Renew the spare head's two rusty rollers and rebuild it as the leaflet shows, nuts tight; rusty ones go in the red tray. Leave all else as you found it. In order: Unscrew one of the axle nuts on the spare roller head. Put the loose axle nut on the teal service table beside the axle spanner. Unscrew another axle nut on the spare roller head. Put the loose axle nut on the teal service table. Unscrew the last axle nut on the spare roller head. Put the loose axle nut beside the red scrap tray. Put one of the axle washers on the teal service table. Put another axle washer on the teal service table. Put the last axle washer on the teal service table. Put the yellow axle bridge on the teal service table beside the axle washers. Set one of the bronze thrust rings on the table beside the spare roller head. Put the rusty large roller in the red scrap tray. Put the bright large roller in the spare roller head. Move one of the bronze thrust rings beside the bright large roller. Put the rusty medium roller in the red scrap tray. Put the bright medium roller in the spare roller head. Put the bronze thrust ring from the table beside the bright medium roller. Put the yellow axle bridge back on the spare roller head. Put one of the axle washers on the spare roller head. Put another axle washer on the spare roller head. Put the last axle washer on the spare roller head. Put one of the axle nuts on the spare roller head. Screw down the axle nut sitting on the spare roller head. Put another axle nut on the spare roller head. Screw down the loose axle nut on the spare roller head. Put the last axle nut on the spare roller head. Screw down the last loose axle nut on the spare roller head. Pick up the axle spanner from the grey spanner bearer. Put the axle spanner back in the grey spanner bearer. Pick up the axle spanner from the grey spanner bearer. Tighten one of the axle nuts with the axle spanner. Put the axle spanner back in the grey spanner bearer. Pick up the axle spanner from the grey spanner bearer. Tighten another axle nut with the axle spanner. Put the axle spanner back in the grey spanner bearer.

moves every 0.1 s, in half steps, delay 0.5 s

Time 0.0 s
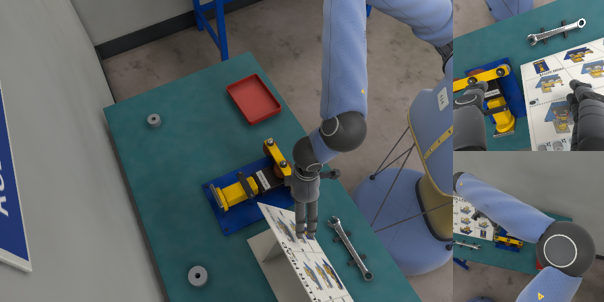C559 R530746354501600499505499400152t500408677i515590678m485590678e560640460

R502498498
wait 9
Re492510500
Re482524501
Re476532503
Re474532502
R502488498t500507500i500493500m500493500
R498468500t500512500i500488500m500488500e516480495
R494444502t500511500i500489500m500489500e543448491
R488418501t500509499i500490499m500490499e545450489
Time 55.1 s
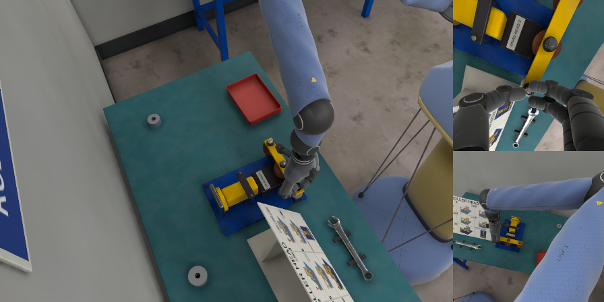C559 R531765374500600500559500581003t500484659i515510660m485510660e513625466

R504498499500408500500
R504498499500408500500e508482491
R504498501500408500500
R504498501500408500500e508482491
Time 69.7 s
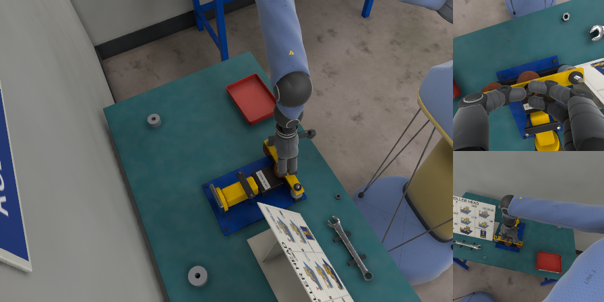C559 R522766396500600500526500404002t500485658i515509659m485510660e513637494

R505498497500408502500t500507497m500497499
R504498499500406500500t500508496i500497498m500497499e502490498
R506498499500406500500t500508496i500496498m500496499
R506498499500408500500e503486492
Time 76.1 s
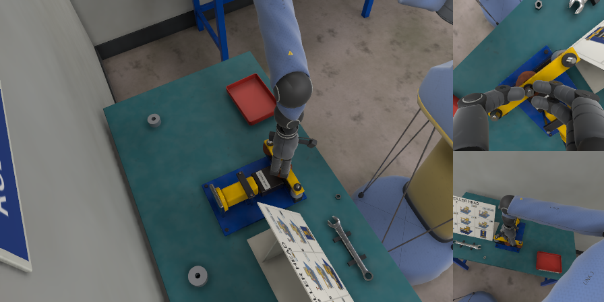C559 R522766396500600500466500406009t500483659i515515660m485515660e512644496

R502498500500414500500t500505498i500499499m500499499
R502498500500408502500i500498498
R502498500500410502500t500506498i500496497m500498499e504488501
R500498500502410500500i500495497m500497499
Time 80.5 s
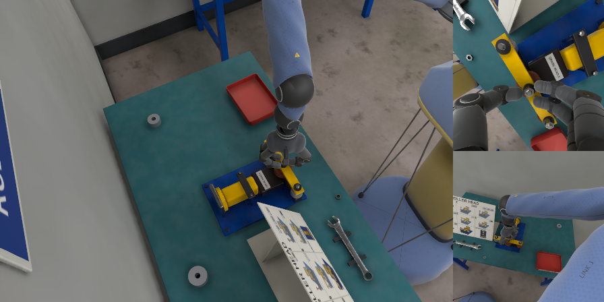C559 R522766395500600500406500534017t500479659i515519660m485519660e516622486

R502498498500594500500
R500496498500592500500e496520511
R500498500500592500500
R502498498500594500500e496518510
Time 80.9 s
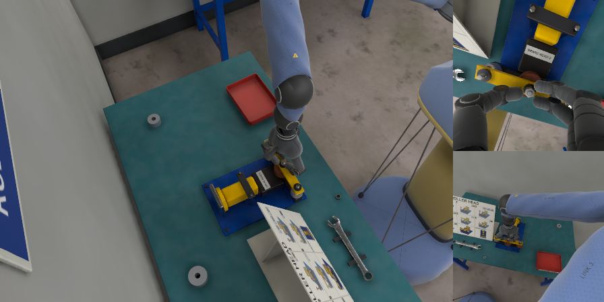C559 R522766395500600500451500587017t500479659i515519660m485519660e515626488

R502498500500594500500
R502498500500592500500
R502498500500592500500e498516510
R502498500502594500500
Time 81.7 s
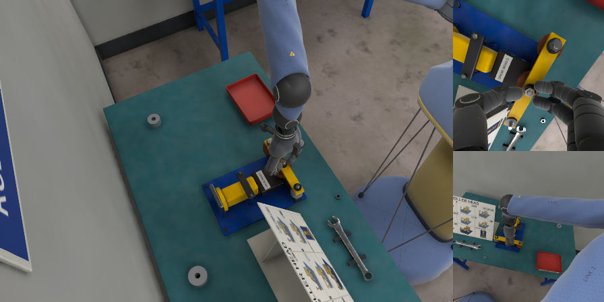C559 R521766395500600499580500560017t500479659i515519660m485519660e514633492

R504498499500594500500e498516512
R504496499500592500500
R504498499500592500500
R504498499500594500500e497520506
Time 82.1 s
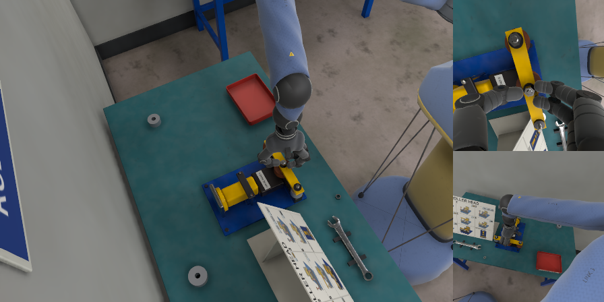C559 R521766396500600500600500492017t500479659i515519660m485519660e513636494

R504498499500594500500
R504498499500592500500e499514508
R504498499500592500500
R504496499500594500500e499516504
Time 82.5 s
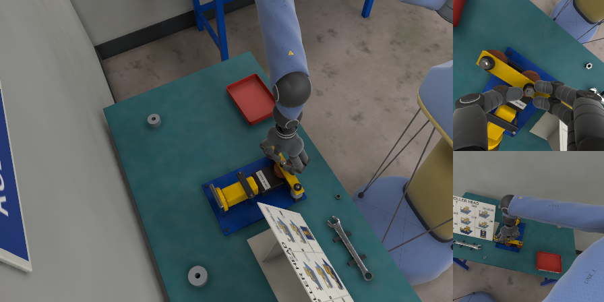C559 R522766396500600500570500428017t500479659i515519660m485519660e512640495

R504498499500594500500
R503498496500578500500t500505500i500495500m500495500e499510504
R503498496500544500500e502492502
R502498498500516500500i500495500m500495500e503484496
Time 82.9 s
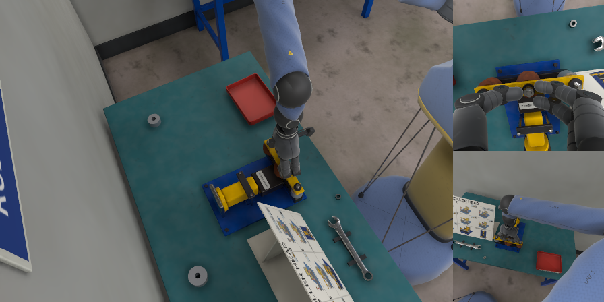C559 R522766396500600500505500400017t500479659i515519660m485519660e512643496

R504496499500504500500t500499500i500495500m500495500e503484496
R502498498500502500500i500495500m500495500e503486496
R502498498500504500500i500495500m500495500e502496500
R502498500500488500500i500495500m500495500e502500502
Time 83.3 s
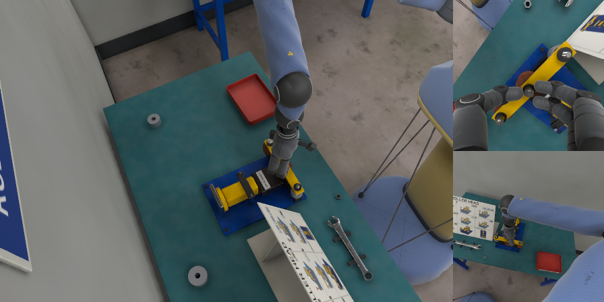C559 R522766396500600500446500416013t500481659i515517660m485517660e512643496

R502498500500450500500t500503499i500500499m500499499
R502496500500418500500t500505498i500499499m500498498e504492503
R504498501500406500500t500506497i500498497m500498497
R502496500500408500500i500496497m500497498e504488501
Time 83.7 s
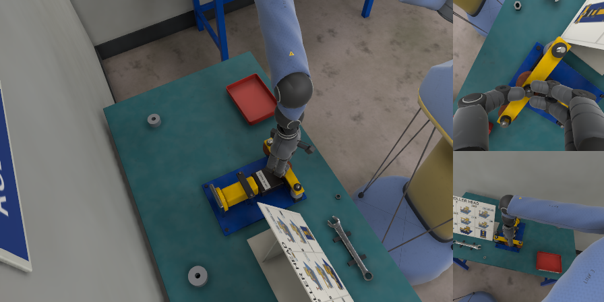C559 R522766395500600500442500419007t500482659i515511660m485511660e512640494

R502496498500412500500t500505497i500495497m500496498
R500496498500412502500t500505497m500495497
R500496498500410502500e499508506
R500498498500408500500t500507497i500493496m500494497
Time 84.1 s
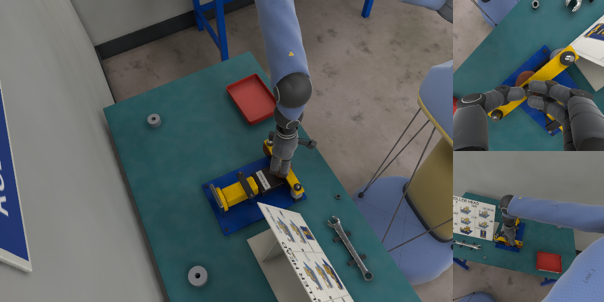C559 R522766396500600500482500402005t500483658i515510660m485510660e513638494

R500498498500406500500e502494498
R500498498500406500500
R500498498500406502500e503488494
R500498498500406502500
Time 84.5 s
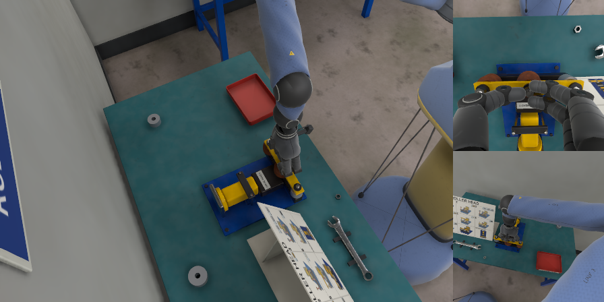C559 R522766396500600500549500413004t500484658i515510660m485510660e513636494

R500498498500406500500e503486494
R501498496500408500500
R503498496500408502500
R503498496500406502500e503486492
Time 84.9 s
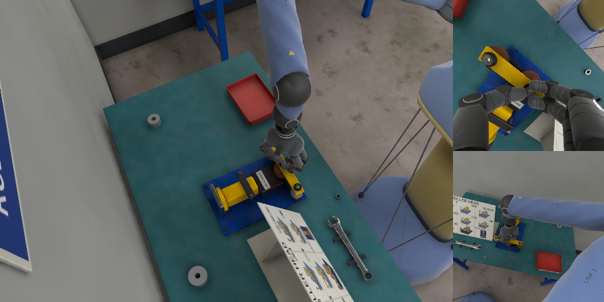C559 R522766396501600500594499466003t500484658i515510660m485510660e513634493

R503498496502406500500
R503498496502406500500
R503498496500406500500e503486496
R502498498498406500500
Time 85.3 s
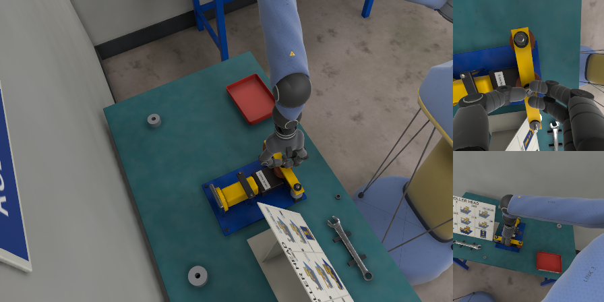C559 R521766395500600500593500537003t500485658i515511660m485510660e514631491

R502498498500406500500e503488494
R502498498500406500500
R503498496500406500500e503486492
R502498498500406500500
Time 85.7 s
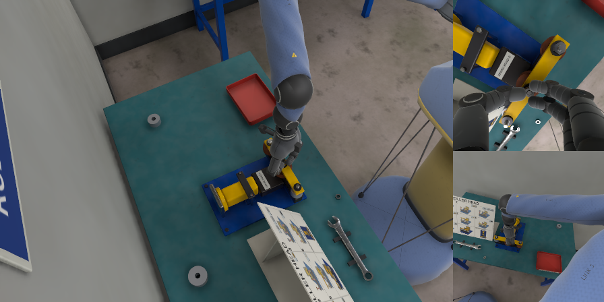C559 R522766395500600501545499589003t500485658i515511660m485510660e515627488

R504498499500406500500e505482493
R504498499498408500500
R504498499500408500500e505486495
R504498499500406500500t500506497i500492495m500494497
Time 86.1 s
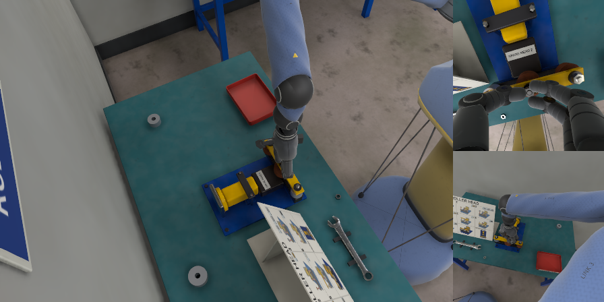C559 R522766395501600500474500597003t500485658i515510660m485510660e516623486

R504498499500406500500e505484493
R504498499500414500500t500504498i500494496m500496498
R504498499500448500500t500501499i500498499m500499499e497506506
R504498499500482500500t500499500i500501500m500501500
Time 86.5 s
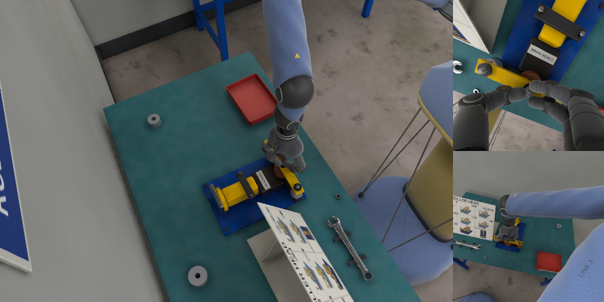C559 R522766395500600500417500556003t500485658i515510660m485510660e517619484

R502498498500494500500t500497500i500503500m500503500e493524517
R502498498500496500500t500496500i500504500m500504500e491532519
Rt500495500i500506500m500506500
Ri500506500m500509500
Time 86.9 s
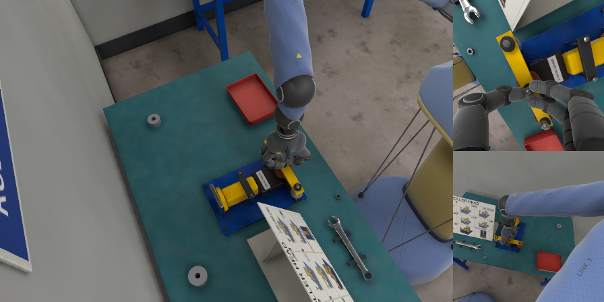C559 R522766395500600501400500494003t500484658i515510660m485510660e518616483

Rt500499500i500505500m500506500
R504498499
R504498499500510500500
R502498498500544500500
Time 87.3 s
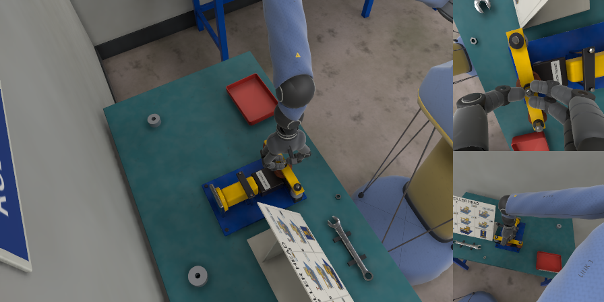C559 R522766395500600500401500488009t500481658i515513660m485513660e517620485

R502498498500576500500
R502498498500590500500e496518511
R500496498500592502500
R501496496500592502500
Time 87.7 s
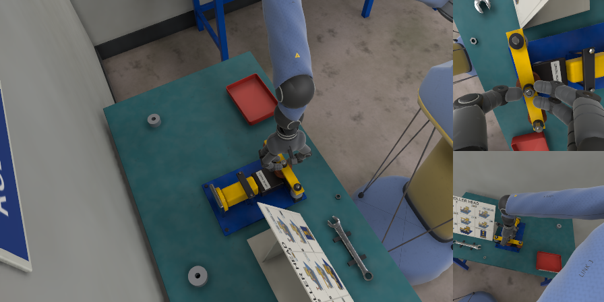C559 R522766395500600500401500489017t500479658i515519660m485519660e516620485

R503498496500590500500e494520509
R502498498500590500500
R500496498500592500500
R500498498500592500500e496520510
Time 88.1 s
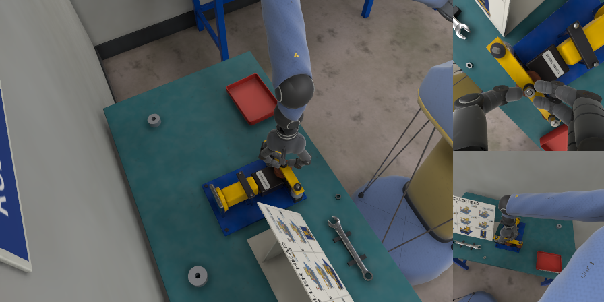C559 R522766395500600500411500545017t500479658i515519660m485519660e516624487

R500498500502592500500
R502498498500592500500
R502498498500592500500e496518511
R502498500500590500500
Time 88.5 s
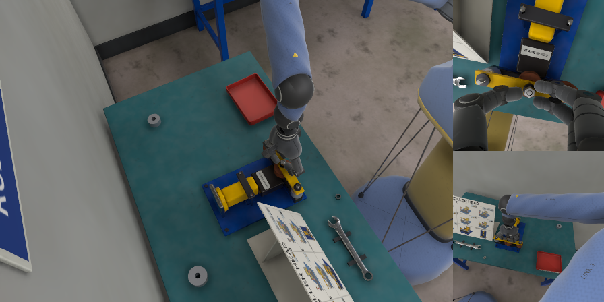C559 R522766395500600500461500592017t500479658i515519660m485519660e515628490

R502496498500590500500
R502498500500592500500e498516510
R500498502502592500500
R502496500500592500500
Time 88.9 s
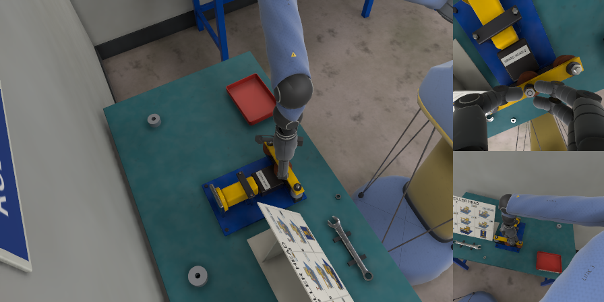C559 R522766395500600500531500595017t500479658i515519660m485519660e514631491

R504498499500592500500e498518514
R504498501500590500500
R502498498500590500500
R502498498500592500500e497518506
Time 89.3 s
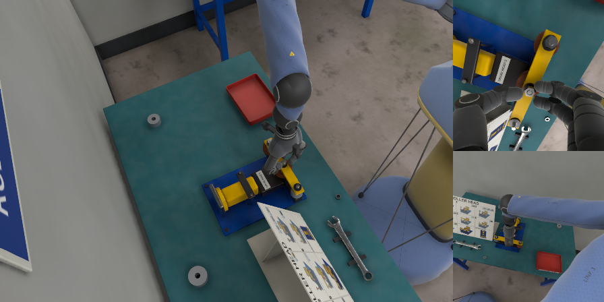C559 R521766395500600500585500553017t500479658i515519660m485519660e513634492

R504498501502592500500
R504498501500592500500e499516508
R504498499500592500500
R504496499500592500500
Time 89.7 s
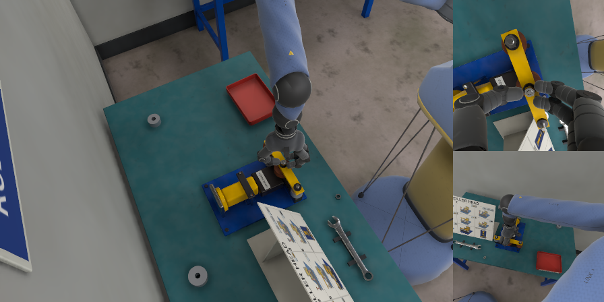C559 R521766396500600499599500485017t500479658i515519660m485519660e513638495

R504498499500590500500e499514508
R504498499500590500500
R504498499500592500500e499516506
R504498499500592500500
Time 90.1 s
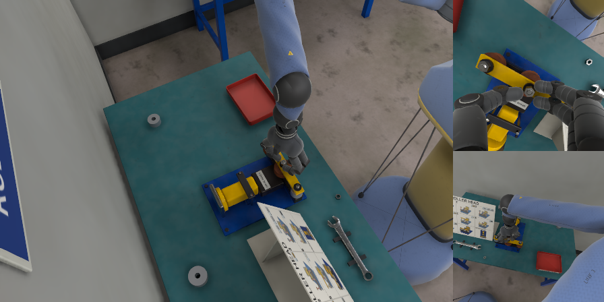C559 R521766396500600500565500424017t500479658i515519660m485519660e512641495

R505496497500582500500t500506501i500495500m500495501e499510506
R505496497500550500500e501494504
R502498498500520500500i500495500m500495500e503488496
R502498498500506500500t500499500i500495500m500494500e504480501
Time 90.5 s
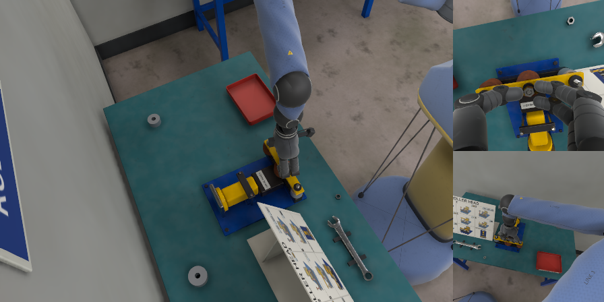C559 R522766396500600500500500400017t500479658i515519660m485519660e512644496

R502498498500502500500i500495500m500494500e504480501
R502498498500502500500t500498499i500495500
R502498498500494500500i500495500m500495500
R502498500500460500500t500503499i500499499m500499499
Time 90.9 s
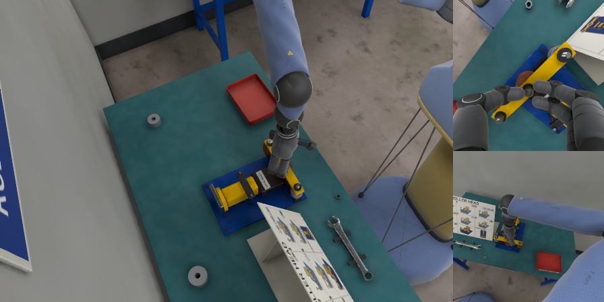C559 R522766396500600500453500412010t500483659i515515660m485516661e512643496

R502496500500424500500t500505498i500499498m500498498e502494500
R502498500500410500500
R502498500500408500500t500505498i500496498m500496498e504486501
R502498500500408500500t500505498
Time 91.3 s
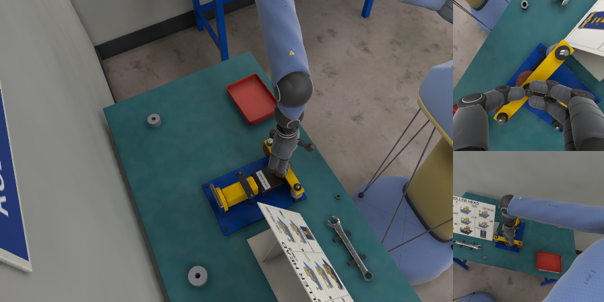C559 R522766396500600500451500413006t500482659i515510660m485510661e512640495

R502498498500408502500t500505498i500494497
R500498498500410502500t500506498m500495498e499508504
R500498498500412500500i500494497
R500498498500412500500t500507497i500493496m500494497
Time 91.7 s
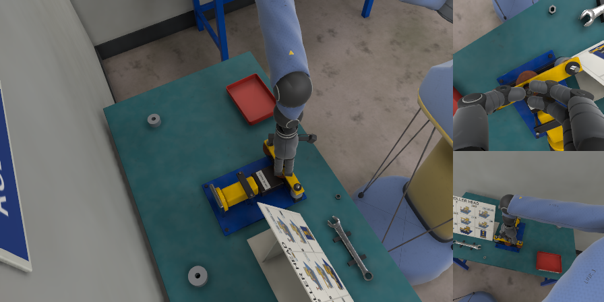C559 R522766396500600500505500400004t500484658i515511660m485509660e513637494

R500498498500410502500e503488494
R500498498502408502500
R501498496502408500500
R501498496500408500500e502488498
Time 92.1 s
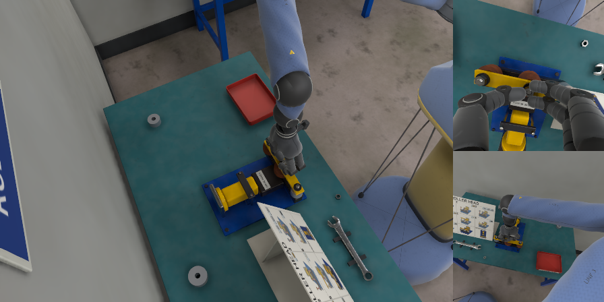C559 R522766396500600499568499427003t500484658i515510660m485509660e513637494

R500498498498408500500
R502498498500408500500e503486496
R502500498500408502500
R503500496500410502500
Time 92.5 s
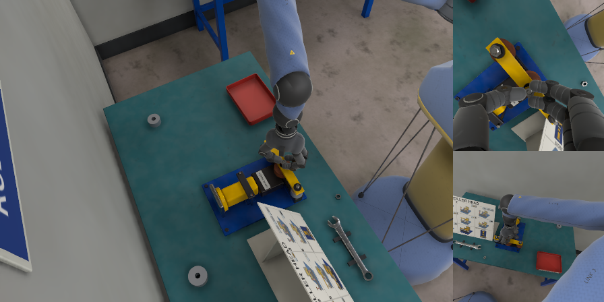C559 R521766396500600500599500488003t500484658i515511660m485510660e513634492

R502498498500410500500e503486492
R503498496500408500500
R503500496500408500500
R502498498500408500500e503486494
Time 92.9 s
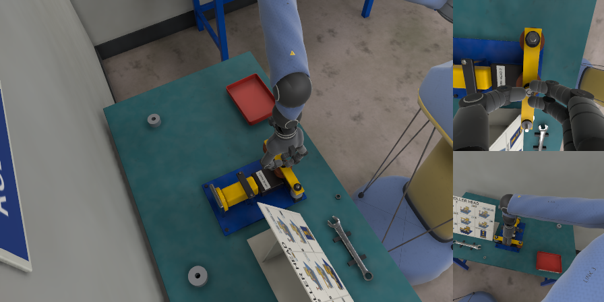C559 R521766395501600500583499556003t500485658i515511660m485510660e514630491

R502498498500408502500
R502500498500408502500e505484495
R502498498500408500500
R502498498500408500500
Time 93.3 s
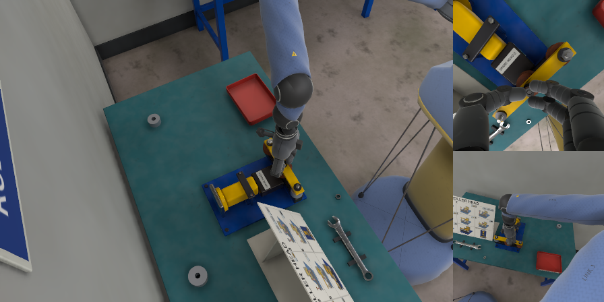C559 R522766395500600500527500596003t500485658i515511660m485510660e515627489

R502498498500408500500e503486494
R502498498500408500500
R504498499500410500500e505486495
R504498499500410500500
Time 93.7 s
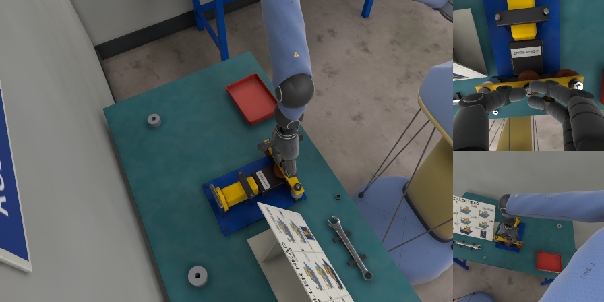C559 R522765395500600500458500591003t500484658i515511660m485510660e516622487

R504498499500414500500t500505497i500494497m500496498e505486495
R502498498500444500500t500502499i500498499m500498499
R502500498500478500500t500499500i500501500m500501500
R502500498500494500500t500498500i500502500m500502500
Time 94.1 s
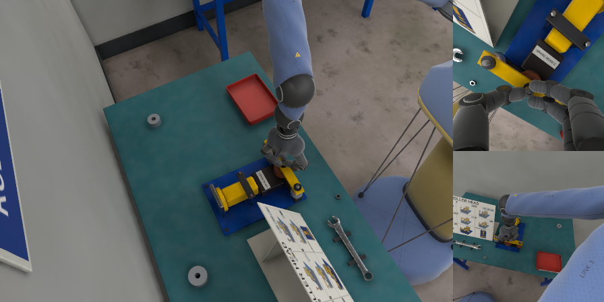C559 R522765395500600500409500542003t500484658i515511660m485510660e517619485

R502498498500498500500t500496500i500504500m500504500
Rt500495500i500505500m500506500
R504498499t500494500i500507500m500510500
R504498499t500498500
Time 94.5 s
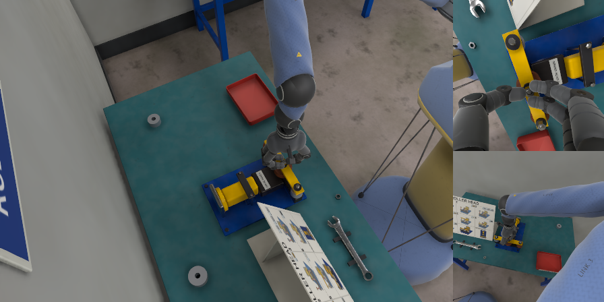C559 R522765395500600500400500492003t500484658i515511660m485509660e518616483

Rm500504500
R502498498500506500500t500502500
R502498498500538500500
R502498498500574500500e494518511
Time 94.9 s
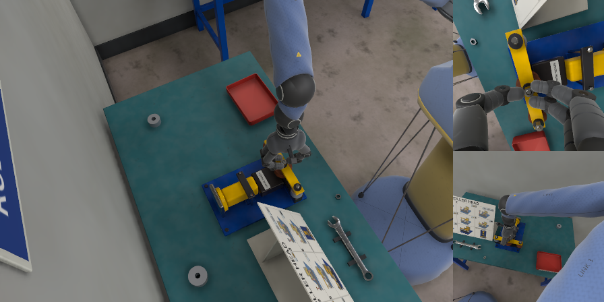C559 R522766395500600500401500490012t500480658i515515660m485514660e518616483

R502498498500590500500
R503498496500592500500
R500498498500592500500e494520509
R500498498500590500500
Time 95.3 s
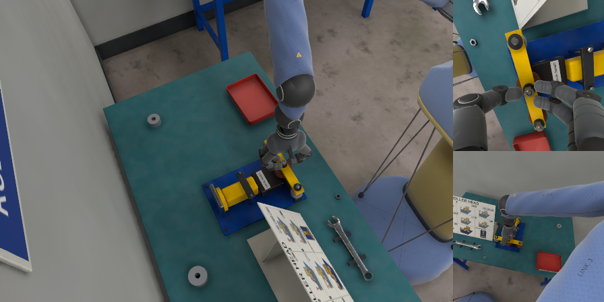C559 R522766395500600500400500496018t500479658i515519660m485519660e518617484

R502498498500590500500
R502498498500592500500e496520510
R500498498500592500500
R500498498502590500500
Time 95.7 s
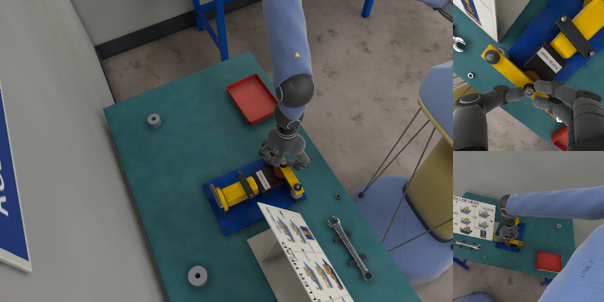C559 R522766395500600500420500559017t500480658i515519661m485519660e516621486

R500498500502590500500e495520507
R500498498500592500500
R502498498500592502500e496520511
R502498500502592500500
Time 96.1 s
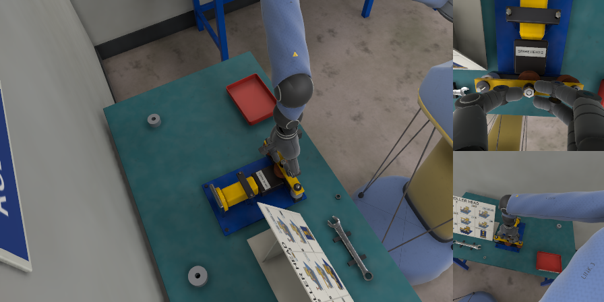C559 R522766395500600500477500597017t500480658i515519661m485519660e515625488

R502498500500590500500e496518510
R502498500500590500500
R504498501500592500500
R504498501500592500500e498518510
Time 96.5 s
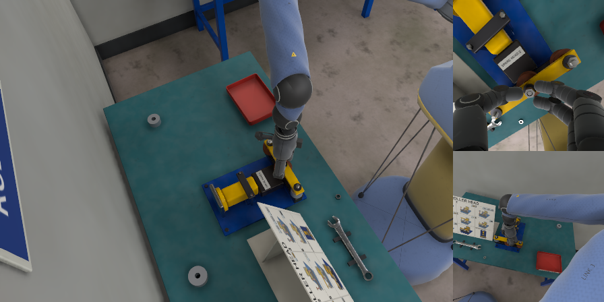C559 R521766395500600500546500589017t500480658i515519661m485519660e514629490

R502498500500590500500
R502498498500590500500
R504498499502592500500e495520507
R504498499502592500500e497512506
